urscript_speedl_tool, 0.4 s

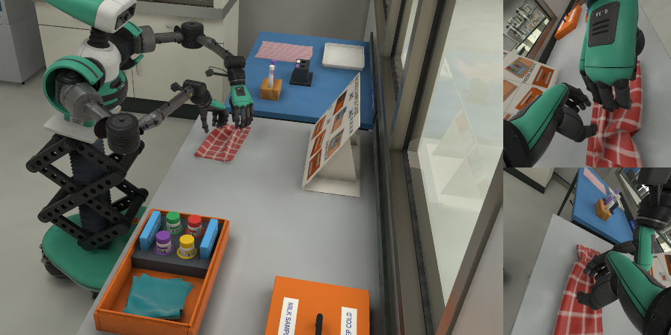R -109 945 1694, 4 100 -2, 53 0 85, 38, tips 15 20 124, 21 73 125, 4 73 125, -13 74 122, -27 76 110. L -16 942 1728, -2 100 -1, -30 0 95, 38, tips 15 -21 124, 21 -73 125, 4 -73 125, -13 -74 122, -27 -76 109. Base. Camera 1014, 2 55 83, 100 -4 0

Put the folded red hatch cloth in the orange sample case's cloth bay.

speedl(in_tool([0.013, 0.030, 0.012, -0.03, 0.01, -0.56]), a=5) # right
rq_move(155) # right
set_thumb([0.000, 0.000, 0.000]) # right
set_index([0.000, 0.000, 0.000]) # right
set_middle([0.000, 0.000, 0.000]) # right
set_ring([0.000, 0.000, 0.000]) # right
set_little([0.000, 0.000, 0.000]) # right
speedl(in_tool([0.026, -0.048, 0.012, -0.02, 0.01, 0.69]), a=5) # left
rq_move(156) # left
set_thumb([0.000, 0.000, 0.000]) # left
set_index([0.000, 0.000, 0.000]) # left
set_middle([0.000, 0.000, 0.000]) # left
set_ring([0.000, 0.000, 0.000]) # left
set_little([0.000, 0.000, 0.000]) # left
set_base([0.000, 0.000, 0.000])
